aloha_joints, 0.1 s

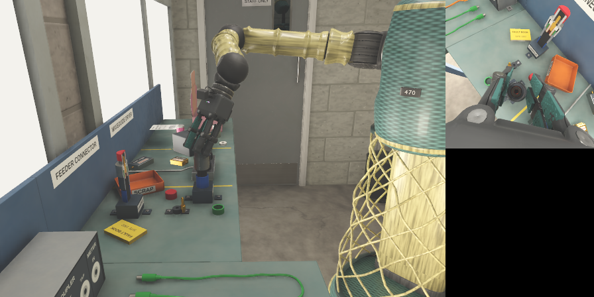R joints 101 56 73 111 64 65 66, 821 -283 164, 54 -3 -84, -6 -100 0, 37. Torso joints 690. Base. Camera 1304 413 449, -60 -73 -33, -77 64 -3
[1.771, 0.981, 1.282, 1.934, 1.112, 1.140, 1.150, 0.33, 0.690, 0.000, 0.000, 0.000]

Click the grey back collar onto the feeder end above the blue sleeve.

[1.760, 0.978, 1.274, 1.932, 1.097, 1.129, 1.159, 0.00, 0.690, 0.000, 0.000, 0.000]
